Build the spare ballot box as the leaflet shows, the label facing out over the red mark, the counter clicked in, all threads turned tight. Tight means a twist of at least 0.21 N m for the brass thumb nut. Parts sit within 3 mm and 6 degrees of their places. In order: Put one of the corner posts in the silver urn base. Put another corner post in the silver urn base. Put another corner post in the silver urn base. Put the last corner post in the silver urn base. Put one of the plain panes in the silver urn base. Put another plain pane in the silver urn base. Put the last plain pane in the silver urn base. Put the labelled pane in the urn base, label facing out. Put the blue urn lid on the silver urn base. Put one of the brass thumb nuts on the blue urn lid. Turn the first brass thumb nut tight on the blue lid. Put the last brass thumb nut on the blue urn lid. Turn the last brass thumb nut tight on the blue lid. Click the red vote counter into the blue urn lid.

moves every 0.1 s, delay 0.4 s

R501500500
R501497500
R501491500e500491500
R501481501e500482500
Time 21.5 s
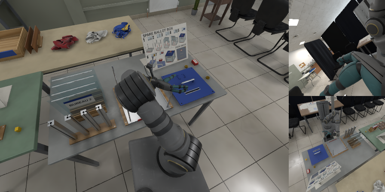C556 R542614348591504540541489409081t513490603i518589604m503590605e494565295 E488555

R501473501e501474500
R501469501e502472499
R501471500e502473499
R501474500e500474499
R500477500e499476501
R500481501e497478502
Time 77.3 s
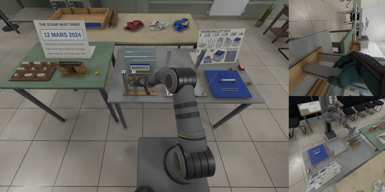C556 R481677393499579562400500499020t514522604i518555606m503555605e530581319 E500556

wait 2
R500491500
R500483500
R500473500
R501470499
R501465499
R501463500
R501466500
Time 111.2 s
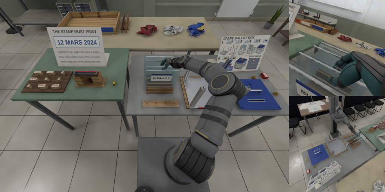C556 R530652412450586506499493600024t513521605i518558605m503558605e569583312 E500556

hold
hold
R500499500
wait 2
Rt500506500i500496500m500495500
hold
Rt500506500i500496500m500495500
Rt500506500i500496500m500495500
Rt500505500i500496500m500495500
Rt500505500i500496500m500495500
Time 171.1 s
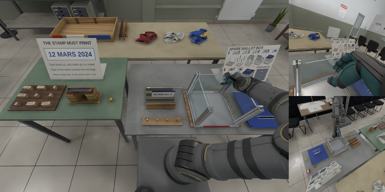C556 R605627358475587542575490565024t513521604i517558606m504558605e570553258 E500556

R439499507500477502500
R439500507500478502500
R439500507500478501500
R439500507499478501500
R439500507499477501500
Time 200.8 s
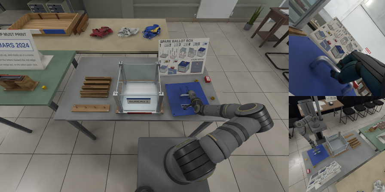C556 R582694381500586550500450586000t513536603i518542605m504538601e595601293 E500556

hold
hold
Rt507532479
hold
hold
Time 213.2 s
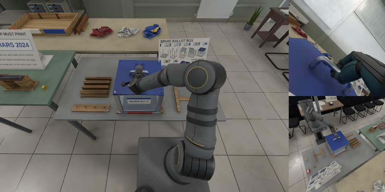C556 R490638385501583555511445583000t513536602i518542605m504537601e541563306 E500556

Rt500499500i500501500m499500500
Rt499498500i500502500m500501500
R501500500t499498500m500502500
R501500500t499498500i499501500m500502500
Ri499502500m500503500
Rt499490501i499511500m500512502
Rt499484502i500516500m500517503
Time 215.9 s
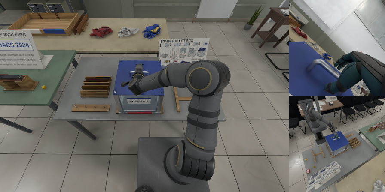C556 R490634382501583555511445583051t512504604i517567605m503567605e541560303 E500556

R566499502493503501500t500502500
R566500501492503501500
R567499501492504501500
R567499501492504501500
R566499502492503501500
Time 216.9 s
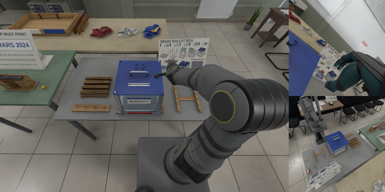C556 R537626379503592538518462591044t513511604i517568605m503567605e543546275 E500556

R566500501492504501500
R566499501492504501500
R566499501493504501500e512507518
R566500501493503501500
R565500502493503501500
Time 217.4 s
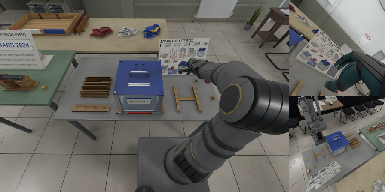C556 R566626379503596528523473593044t513511604i517568605m503567605e548547275 E500556

R566500501493503500500
R566502501493504500500
R565506501493503501500
R563513502493503501500
R560522502493503501500
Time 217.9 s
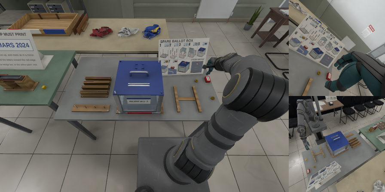C556 R594625380502599516528484595044t513511604i517568605m503567605e554551283 E500556

R554533501494503500500
R545543501495503500500
R535552501497502500500
R524558501498501500500
R515562501
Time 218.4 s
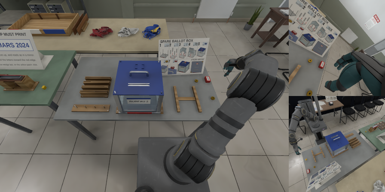C556 R622631380501600505532495595044t513511604i517568605m503567605e566561294 E500556

R507564501
R502564500
R500565500
R499563500
R500560500
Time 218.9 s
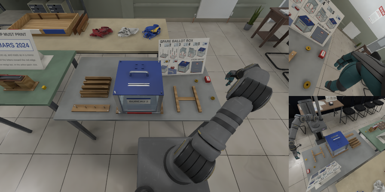C556 R635655380500600500534500594044t513511604i517568605m503567605e578577302 E500556

R499552500
R500541500
R500527500
hold
hold
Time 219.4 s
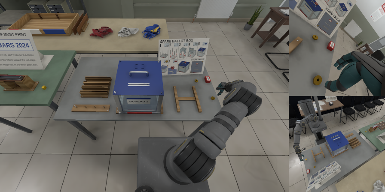C556 R635683380500600500534500594044t513511604i517568605m503567605e584593304 E500556

hold
hold
hold
R499500501
R498500501
hold
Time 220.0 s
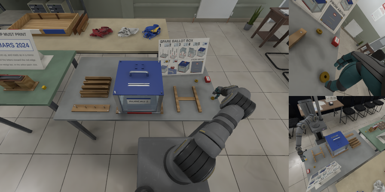C556 R635692380501600500534499594044t513511604i517568605m503567605e586601305 E500556

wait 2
R500511499
R500521499500500501500
R500529499
R501525500
R500517500
hold
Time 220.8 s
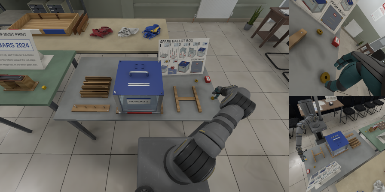C556 R635692381501600501534499594044t513511604i517568605m503567605e586602305 E500556

hold
hold
Rt500503500i500497500m500497500
Rt500505500i500495500m500495500
Ri500495500m500495500
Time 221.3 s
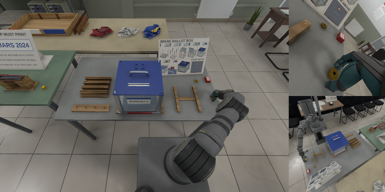C556 R635702380500600500534500594044t513511604i517568605m503567605e587610305 E500556

Rt500504500i500495500m500495500
Rt500504500i500495500m500495500
Ri500495500m500495500
Rt499504500i500495500m500495500
Rt499504500i500495500m500495500
Rt500504500i500494500m500495500
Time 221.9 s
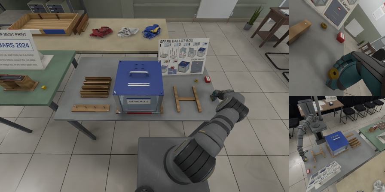C556 R635702380500600500534500594034t513516604i517562605m503562605e587610305 E500556

Ri500497499m500499499
Rt501513497i500492497m500497498
Rt502522493i500487495m500494497
Rt503525492i499485495m500493498
Rt503524492i499484495m501492498
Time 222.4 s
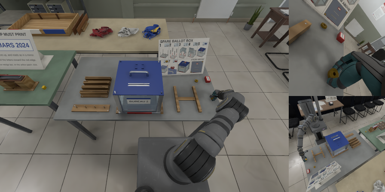C556 R635702380500600500534500594024t513519605i518556606m503555606e587610305 E500556

Ri499483494
Rm501492497
hold
hold
Rt504524492i499486496
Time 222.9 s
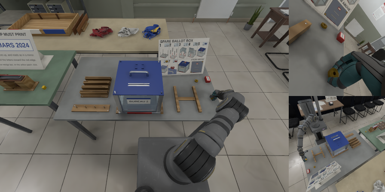C556 R635702380500600500534500594021t512521604i518555605m503554605e587610305 E500556

hold
hold
Rt503523492
hold
Rt502523492i498485495
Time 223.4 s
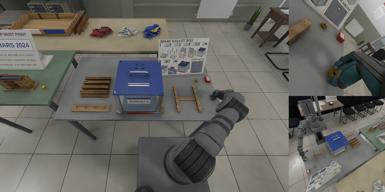C556 R635702380500600500534500594021t513521604i519555606m504554605e587610305 E500556

hold
hold
hold
R500491500
R500482500
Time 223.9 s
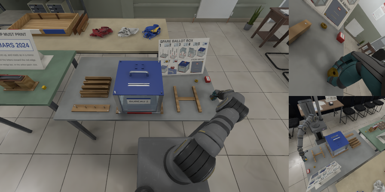C556 R635702380500600500534500594021t514522604i518556606m504554605e587610305 E500556

R501472500
R500469500
R500471500499500500500
R499476500
R500486500
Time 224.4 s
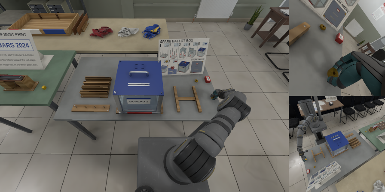C556 R635698380500600501534500594021t514522604i518556606m504554605e587608305 E500556

R500493500
hold
hold
R500487500
R500474500
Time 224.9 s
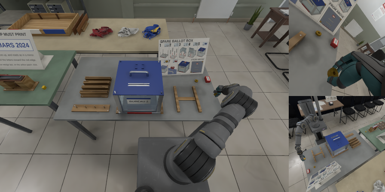C556 R635688380500600500534500594021t514522604i518556606m504554605e586599305 E500556

R500456500
R499446500
R500438501
R499435501
R500434500
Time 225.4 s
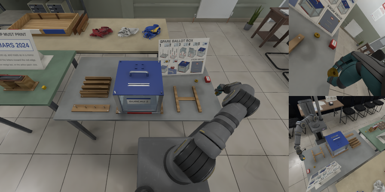C556 R635683380500600500534500594021t514522604i518556606m504554605e585596305 E500556

R500433500
R500433500
R498434500500499500500
R490437499501495500500
R480443497501489501500
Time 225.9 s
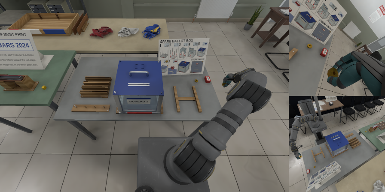C556 R635656380500600500534500594021t514522604i518556606m504554605e580580302 E500556

R465460495500480501500
R452478493499472500500
R443492493500467500500e488480485
R440497493500465500500
R440500493500465501500
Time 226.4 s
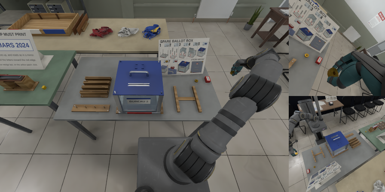C556 R630629380500600501527499596021t514522604i518556606m504554605e574569298 E500556

R441501492500465500500
R441501492500465501500
R441500492500465500500
R440500493499465501500
R440501493499465500500
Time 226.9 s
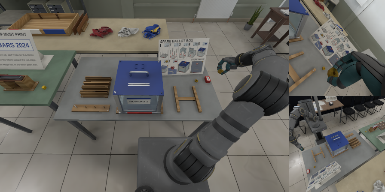C556 R606625376500600501478499598021t514522604i518556606m504554605e569561291 E500556

R440501493499465500500
R440501492500465500500
R440501492500466501500
R441500492500466501500
R441500493500466501500
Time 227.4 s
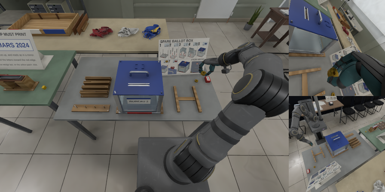C556 R581625372500600500432500573021t514522604i518556606m504554605e565557289 E500556

R441500493500465500500
R441500493499466500500
R442500493499466500500
R444499493499468500500
R448500493500470500500
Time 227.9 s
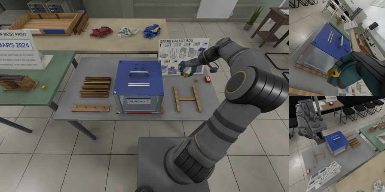C556 R554625369500600501405500530021t514522604i518556606m504554605e562556290 E500556

R458499494500475500500
R469500496500481501500
R483499498
R493500499500496501500
hold
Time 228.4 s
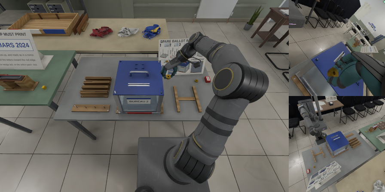C556 R530625365501600500402501481021t514522604i518556606m504554605e557559297 E500556

hold
hold
hold
hold
hold
R501499500
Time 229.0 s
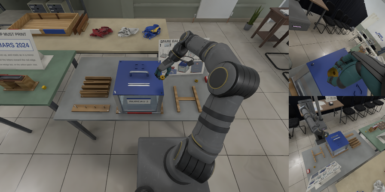C556 R524625364500600500405500468021t514522604i518556606m504554605e555560300 E500556

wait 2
B503499501
B511495505
R501500501 B523489510
R502501503 B536484516
B548480520
B556476524
B561474526
B563473527
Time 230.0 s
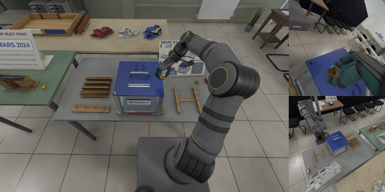C556 R524625365500600501405500468021t514522604i518556606m504554605e556560301 E500556

B563474527
B559475526
B552478523
B542482518
B530487513
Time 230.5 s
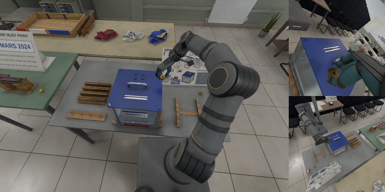C556 R524625364499600500405500468021t514522604i518556606m504554605e555560300 E500556

B517493507
hold
hold
hold
hold
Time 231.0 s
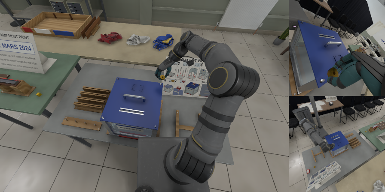C556 R524626364499600500405499468021t514522604i518556606m504554605e555560299 E500556

hold
R500509500
R500518499
R500524499
R500522500
